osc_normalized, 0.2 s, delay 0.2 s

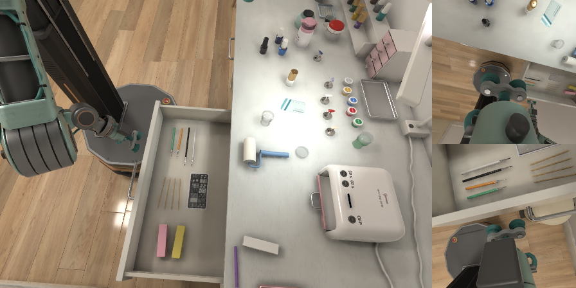R 224 -346 62, 63 0 -78, 1 -100 1, 40. L 551 -29 402, 0 0 -100, 0 -100 0, 40. Camera 493 -694 797, 0 44 -90, 100 7 3

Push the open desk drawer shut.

[0.000, 0.000, 0.000, 0.000, 0.000, 0.000, -1.00, 0.000, 0.000, 0.000, 0.000, 0.000, 0.000, -1.00]
